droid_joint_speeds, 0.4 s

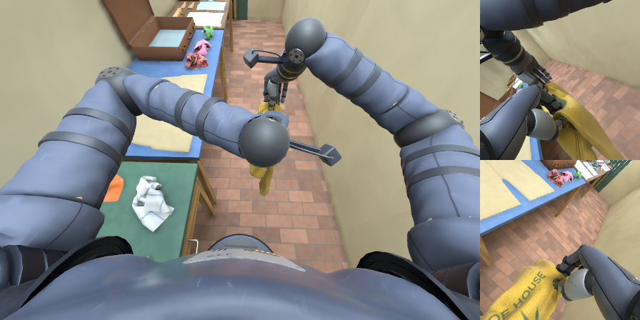R joints 78 29 -65 102 60 -95 53, 552 -72 1062, -15 -3 -99, 97 20 -16, 0, tips 15 41 123, 21 56 126, 4 56 125, -13 51 122, -28 52 110. L joints 88 9 -86 128 41 -104 96, 405 -76 1061, 21 -6 -98, -94 25 -22, 0, tips 18 -44 121, 21 -60 125, 4 -59 125, -13 -54 121, -28 -56 109. Torso joints 718. Base. Head 3 58. Camera 122 3 1414, 53 3 -85, 5 -100 0

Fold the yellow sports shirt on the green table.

[0.00, -0.01, 0.00, -0.03, 0.00, 0.01, -0.01, 1.00, 0.000, 0.000, 0.000, 0.000, 0.000, 0.000, 0.000, 0.000, 0.000, 0.000, 0.000, 0.000, 0.000, 0.000, 0.000, 0.00, 0.01, 0.00, -0.01, 0.00, 0.02, -0.01, 1.00, 0.000, 0.000, 0.000, 0.000, 0.000, 0.000, 0.000, 0.000, 0.000, 0.000, 0.000, 0.000, 0.000, 0.000, 0.000, 0.000, 0.032, 0.000, 0.008, 0.00, 0.00]
